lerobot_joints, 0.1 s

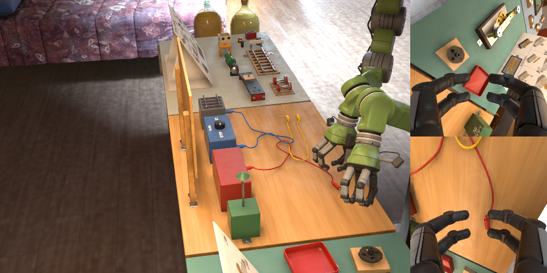R joints -56 -12 42 76 134 109 11, 369 152 49, 30 12 -95, -94 -14 -32, 29, tips 18 -22 131, 18 22 130, -18 22 131, -18 -23 130. L joints 27 -27 42 105 14 -105 -131, 411 461 153, 31 53 -79, 57 56 60, 28, tips 18 22 130, 18 -22 130, -18 -22 130, -18 22 131. Torso joints 746. Base. Camera 853 1419 970, -7 -85 -51, -99 12 -5
{"right_j1.pos": -56.4, "right_j2.pos": -12.3, "right_j3.pos": 42.0, "right_j4.pos": 75.9, "right_j5.pos": 134.1, "right_j6.pos": 109.3, "right_j7.pos": 10.6, "right_grip.pos": 23, "right_thumb_x.pos": 18.1, "right_thumb_y.pos": -22.4, "right_thumb_z.pos": 130.6, "right_index_x.pos": 18.4, "right_index_y.pos": 22.4, "right_index_z.pos": 130.3, "right_middle_x.pos": -18.4, "right_middle_y.pos": 22.4, "right_middle_z.pos": 130.6, "right_ring_x.pos": -18.4, "right_ring_y.pos": -22.5, "right_ring_z.pos": 130.3, "left_j1.pos": 27.2, "left_j2.pos": -27.4, "left_j3.pos": 42.3, "left_j4.pos": 105.3, "left_j5.pos": 14.0, "left_j6.pos": -105.2, "left_j7.pos": -131.0, "left_grip.pos": 22, "left_thumb_x.pos": 18.5, "left_thumb_y.pos": 22.2, "left_thumb_z.pos": 130.3, "left_index_x.pos": 18.4, "left_index_y.pos": -21.7, "left_index_z.pos": 130.1, "left_middle_x.pos": -18.4, "left_middle_y.pos": -22.2, "left_middle_z.pos": 130.2, "left_ring_x.pos": -18.4, "left_ring_y.pos": 22.1, "left_ring_z.pos": 130.6, "t1.pos": 746.2, "forward.pos": 0.0, "left.pos": 0.0, "turn_left.pos": 0.0}

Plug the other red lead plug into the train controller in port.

{"right_j1.pos": -57.1, "right_j2.pos": -11.9, "right_j3.pos": 41.1, "right_j4.pos": 75.3, "right_j5.pos": 136.8, "right_j6.pos": 109.0, "right_j7.pos": 10.2, "right_grip.pos": 23, "right_thumb_x.pos": 18.2, "right_thumb_y.pos": -22.4, "right_thumb_z.pos": 130.6, "right_index_x.pos": 18.4, "right_index_y.pos": 23.1, "right_index_z.pos": 130.1, "right_middle_x.pos": -18.4, "right_middle_y.pos": 22.3, "right_middle_z.pos": 130.7, "right_ring_x.pos": -18.4, "right_ring_y.pos": -23.0, "right_ring_z.pos": 130.0, "left_j1.pos": 27.2, "left_j2.pos": -27.1, "left_j3.pos": 42.6, "left_j4.pos": 104.9, "left_j5.pos": 13.7, "left_j6.pos": -106.2, "left_j7.pos": -130.9, "left_grip.pos": 22, "left_thumb_x.pos": 18.5, "left_thumb_y.pos": 22.2, "left_thumb_z.pos": 130.3, "left_index_x.pos": 18.4, "left_index_y.pos": -21.7, "left_index_z.pos": 130.2, "left_middle_x.pos": -18.4, "left_middle_y.pos": -22.6, "left_middle_z.pos": 130.1, "left_ring_x.pos": -18.4, "left_ring_y.pos": 22.5, "left_ring_z.pos": 130.0, "t1.pos": 746.2, "forward.pos": 0.0, "left.pos": 0.0, "turn_left.pos": 0.0}
